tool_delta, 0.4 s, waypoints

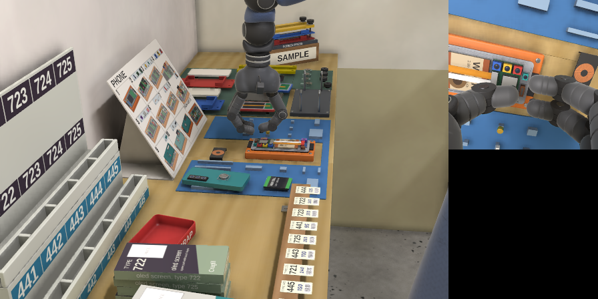R 60 599 1429, -4 100 0, -100 -4 3, 9, tips 0 -17 158, 15 15 160, -15 15 160. Camera 657, -1 41 91, 100 4 0

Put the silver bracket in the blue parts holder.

R497470501501498549499t500500500i500500500m500500500
